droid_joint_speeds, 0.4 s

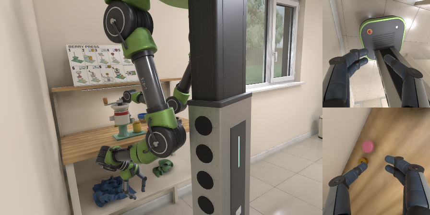R joints -11 22 83 -4 -46 165, 730 -129 941, 36 -16 -92, -88 -38 -28, 38, tips 0 -28 145, 12 27 147, -12 27 147. L joints 10 -23 97 44 -102 69, 226 152 719, -19 -16 -97, -20 -96 20, 34, tips 0 26 145, 12 -25 146, -12 -25 146. Torso joints 669. Base. Camera -421 602 1255, 70 -69 -18, -71 -70 -7

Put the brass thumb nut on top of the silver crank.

[-0.01, 0.14, -0.27, 0.01, 0.08, 0.02, 0.70, 0.000, 0.000, 0.000, 0.000, 0.000, 0.000, 0.000, 0.000, 0.000, 0.00, 0.00, 0.01, 0.00, 0.00, 0.00, 0.73, 0.000, 0.000, 0.000, 0.000, 0.000, 0.000, 0.000, 0.000, 0.000, 0.000, 0.000, 0.000, 0.000]
